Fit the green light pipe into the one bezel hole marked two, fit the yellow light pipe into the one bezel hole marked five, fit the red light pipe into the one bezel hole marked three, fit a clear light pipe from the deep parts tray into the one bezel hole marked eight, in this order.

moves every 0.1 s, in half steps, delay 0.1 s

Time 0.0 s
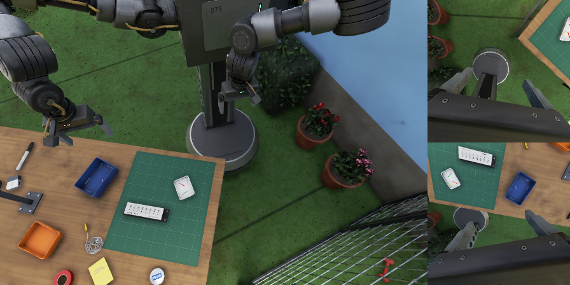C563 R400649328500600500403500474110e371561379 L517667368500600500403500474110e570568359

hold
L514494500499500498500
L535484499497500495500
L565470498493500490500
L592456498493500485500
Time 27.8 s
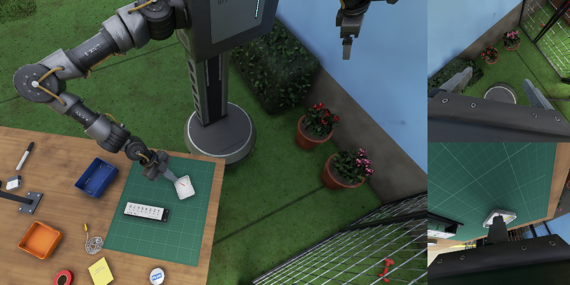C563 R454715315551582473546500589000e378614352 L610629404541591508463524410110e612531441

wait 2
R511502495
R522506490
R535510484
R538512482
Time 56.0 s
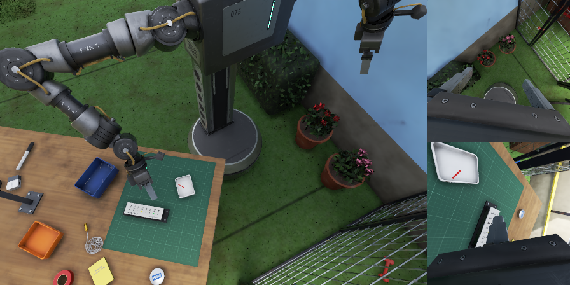C563 R441697292529576441545435439000e377602353 L619629389541591508463524410110e621531425

B472500500
B468500500
B476500500
B489500500
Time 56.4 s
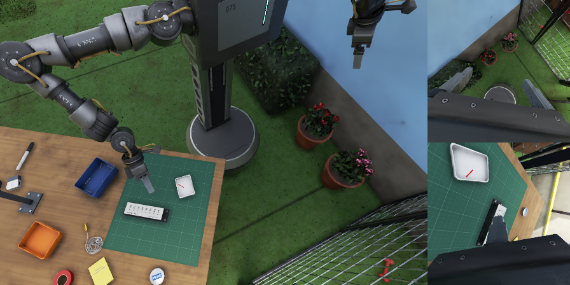C563 R435697303529575441545435439000e371601363 L613629399541591508463524410110e615531435

hold
hold
hold
hold
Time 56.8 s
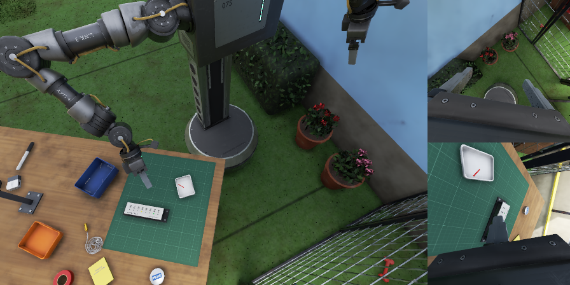C563 R436698302529576442545435438000e371602363 L614630398541591508463525410110e615531435

hold
hold
hold
hold
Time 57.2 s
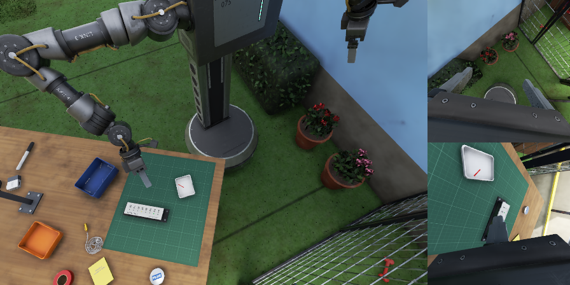C563 R435697303529576441545435439000e371602363 L613629399541591508463524410110e615531436

hold
R501498504498492504500
R506500506497482509500
R512504507495468518500
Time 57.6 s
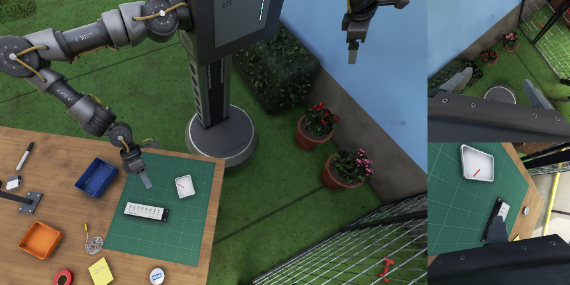C563 R435697303530576442548435441000e371601363 L613629400541591508463524410110e615531436

R517506508493456526500
R520506513489444531500
R523504516486434533500
R525506517484430534500
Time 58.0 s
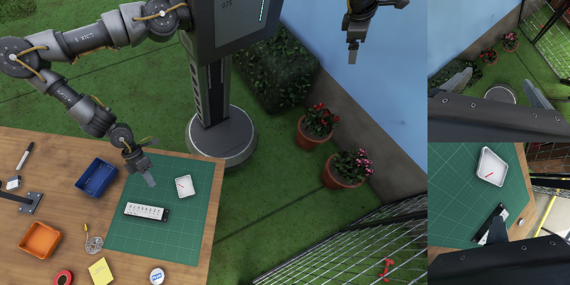C563 R440698306535579449580446472000e371602362 L613629399541591508463524410110e615531436

R525508517483428533500
R524510515482428531500
R524510515480428527500
R524512515479428526500
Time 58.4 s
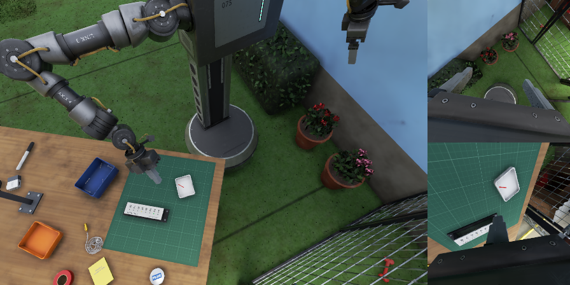C563 R445700309541581458591466524000e372603360 L613629399541591508463524410110e615531436

R525516517478426524500
R524524515475428521500
R524534515476430518500
R522542512479438516500
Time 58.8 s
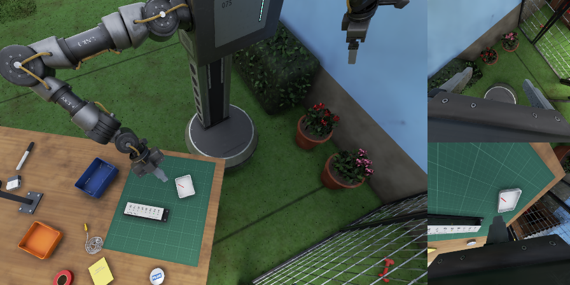C563 R449704312547582467573485567000e374607356 L613629400541591508463524410110e615531436

R520542509482450512500
R516536506485466507500
R511524502492480503500
R506512501497492502500
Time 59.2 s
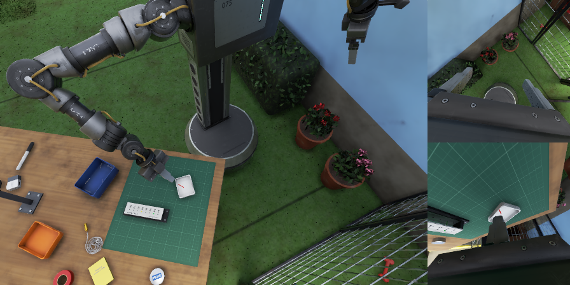C563 R453712314551582473549499587000e377613353 L613629399541591508463524410110e615531436

hold
R500500500500500500500
hold
hold
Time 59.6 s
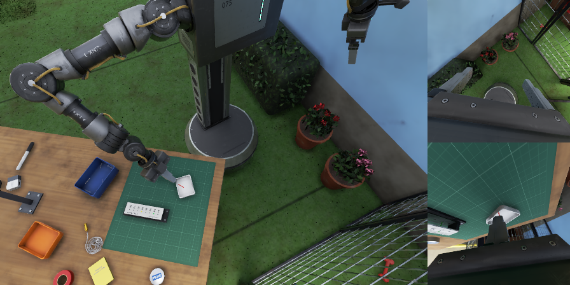C563 R454714314551582473547500589000e377613352 L613629399541591508463524410110e615531436

hold
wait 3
R511504495
R523508488
R534514483500502500500
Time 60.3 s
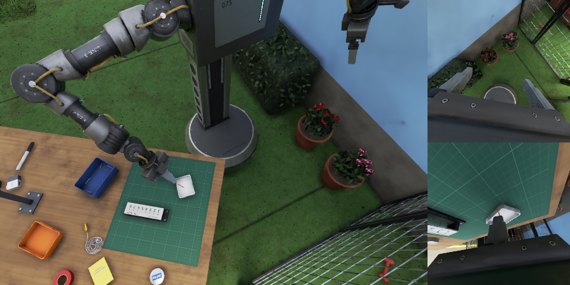C563 R457715312551582473547500588000e378615351 L613629400541591508463524410110e615531436

R536518482
R526520485
R515520493
R506516498
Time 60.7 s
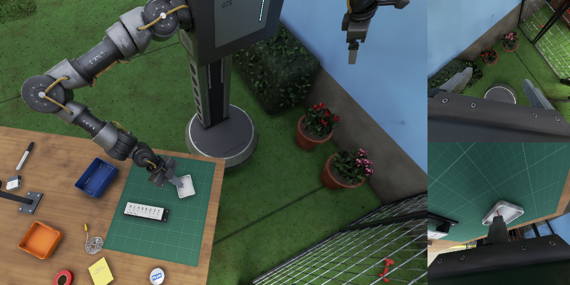C563 R461718309551582473547500588000e382620347 L613629399541591508463524410110e615531436

R502510499
R500504500
hold
hold
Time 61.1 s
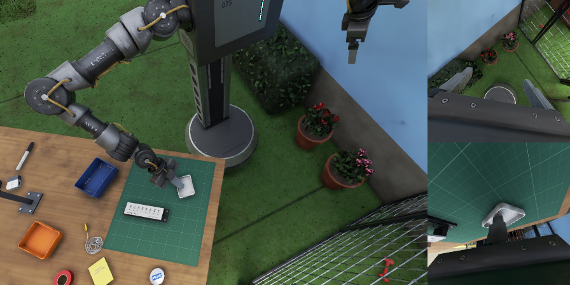C563 R461719309551582473548500588000e382621347 L613629400541591508463524410110e615531436

hold
hold
hold
hold
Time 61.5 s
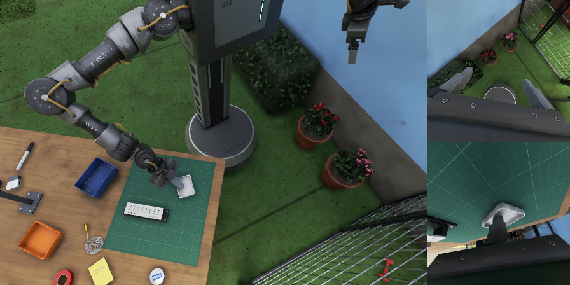C563 R461719309551582473548500588000e382621347 L613629400541591508463524410110e615531436

hold
R503504508
R506504513
R508504516
R508504516
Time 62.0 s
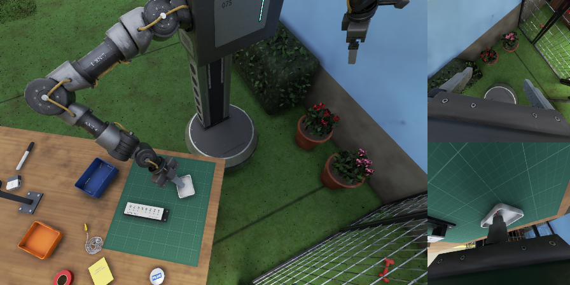C563 R462719311551582472548500588000e382621347 L613629400541591508463524410110e615531436

R506504517
R506502517
hold
R501500504
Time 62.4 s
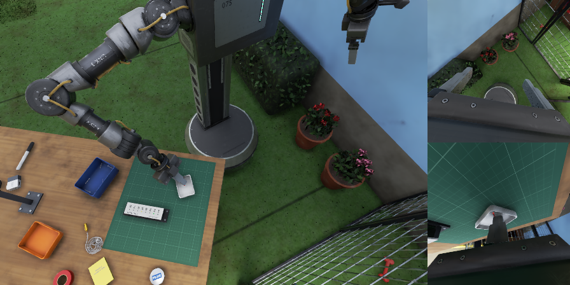C563 R464719314551582473547500588000e382622347 L613629399541591508463524410110e615531436

R501492502
R498484501
R494482502501502502500
R484484505502504503510
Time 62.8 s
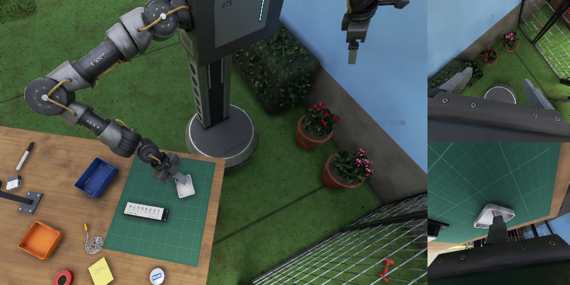C563 R464717314550582473548500588000e381620348 L613629399541591508463524410110e615531436

R473484506504504507500
R466484506505506508500
R466488506504506507500
R470494505502506506500
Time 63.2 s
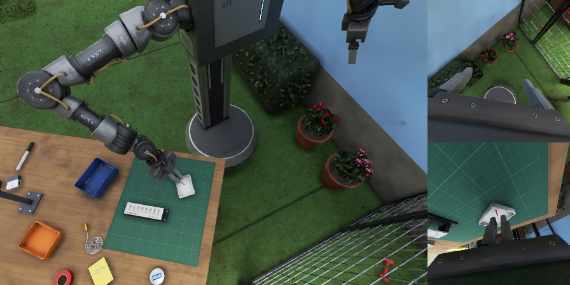C563 R458714315546585473551500586010e379615350 L613629399541591508463524410110e615531436

R482498505
R494498502501500502500
R500500500
hold
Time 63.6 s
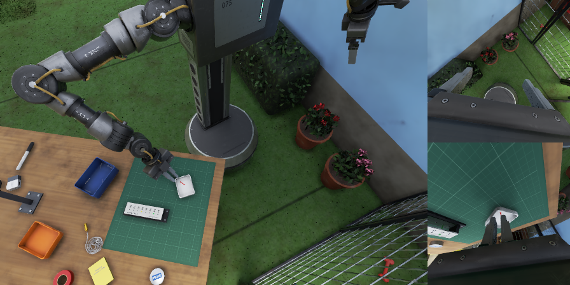C563 R455714316543586473552500585010e378614351 L613629399541591508463524410110e615531436

hold
hold
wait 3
R514508496498502497500
R527516490495504492500
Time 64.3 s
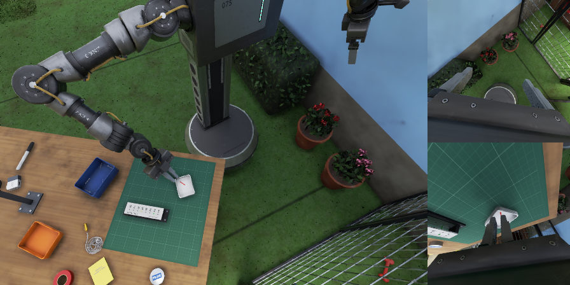C563 R456714315544586473553500585010e379615350 L613629400541591508463524410110e615531436

R530524488495504492500
R526528488496504493500
R516522495
R506516498
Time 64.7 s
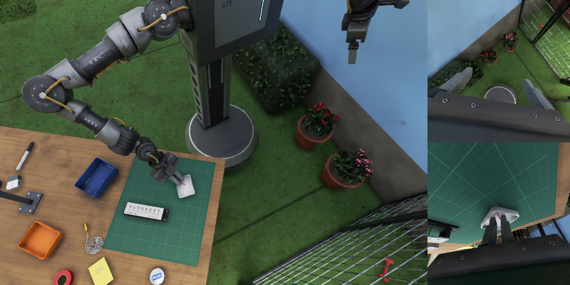C563 R461720313547583469555500584010e381621348 L613629399541591508463524410110e615531436

hold
hold
hold
hold
R500504500500500500490
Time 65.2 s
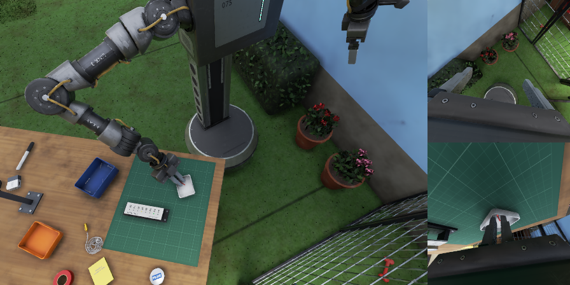C563 R461720313547582469555500584010e382621348 L613629400541591508463524410110e615531436

hold
hold
hold
hold
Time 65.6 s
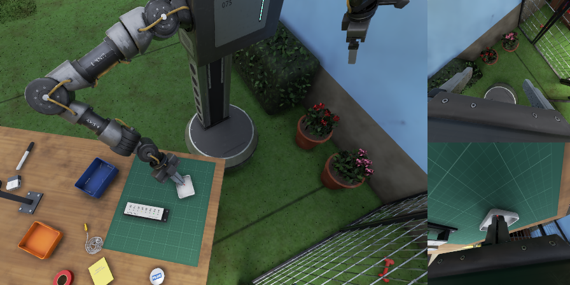C563 R461720313548582468555500584002e382621348 L613629400541591508463524410110e615531436

hold
R501504502503498505507e506498491
R500504500507498510500e510498486
R501506502508500512500
R500506500508500512500
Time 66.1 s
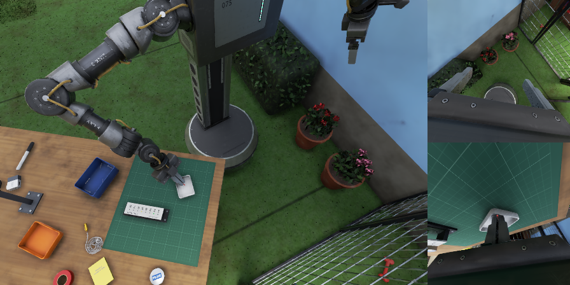C563 R461720313543586472555501584002e383621346 L613629400541591508463524410110e615531436

R500504500505500508507
hold
R498498501
R498492501
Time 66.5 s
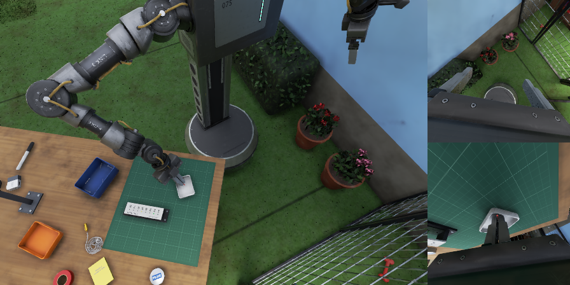C563 R461720313540587473555500584003e384621345 L613629400541591508463524410110e615531436

R499484498502504499500
R498478497503512498500
R496472493507526496500
R491468489512538492500
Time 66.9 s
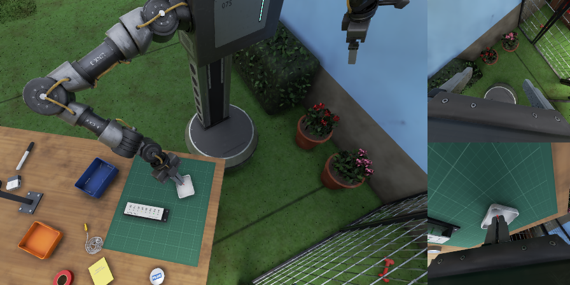C563 R460716312539588472562497578003e383619346 L613629399541591508463524410110e615531436

R486466483515552490500
R482468480516564487500
R481472479516572485500
R482478480515572483500
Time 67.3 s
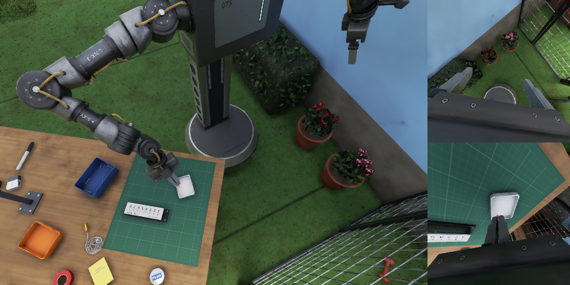C563 R457709308534588466589483543003e381616347 L613629399541591508463524410110e615531436

R481480479514572481500
R481484479513574480500
R481488479512574478500
R481492479511574476500
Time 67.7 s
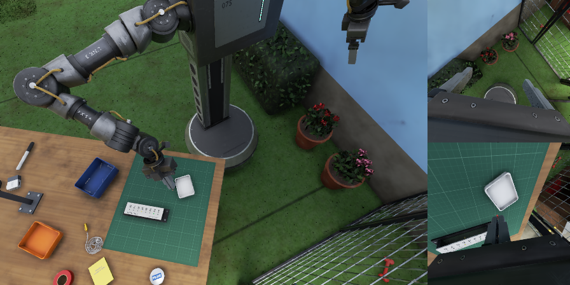C563 R453706303525587457592465484003e381615348 L613629399541591508463524410110e615531436

R481494479508572476500
R481494479507572474500
R481494479506572472500
R481494479505572471500
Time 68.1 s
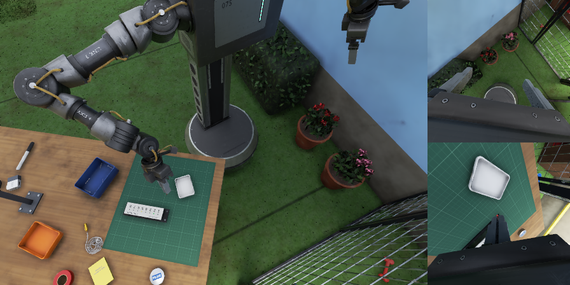C563 R449705299519585451569453445003e381615348 L613629399541591508463524410110e615531436

R481496479502570470500
R481496479501570468500
R481496479500568467500
R481496479497568466500
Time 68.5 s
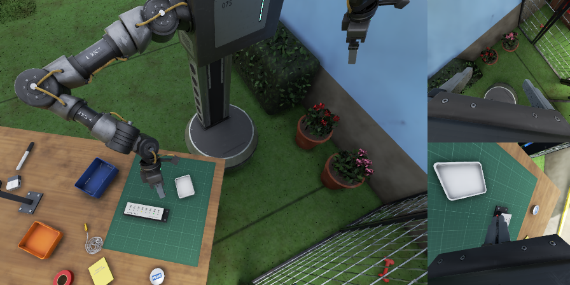C563 R445704295511582444522443421003e381616347 L613629399541591508463524410110e615531436

R481496479496568464500
R482496480495568463500
R482496480494566461500
R481498479493564459500
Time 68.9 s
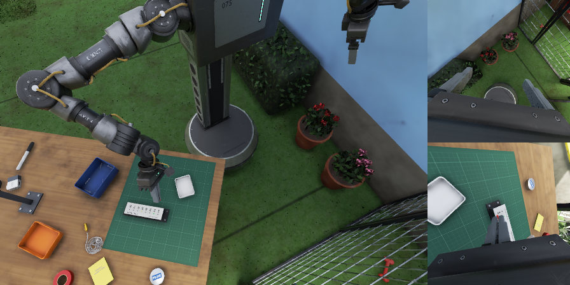C563 R441703290503577437460443428003e381617347 L613629399541591508463524410110e615531436

R481498479490564459500e504500495
R481498479489562457500
R481498479488562455500
R481500481488560455500
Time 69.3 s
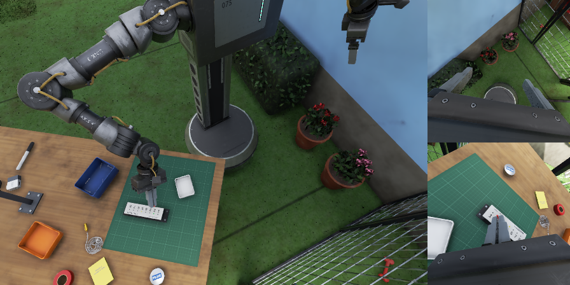C563 R437703285496572431418458461003e382617346 L613629399541591508463524410110e615531436

R484500482487552461500
R486502485488542467500
R491504489491530475500
R494502494494520483500
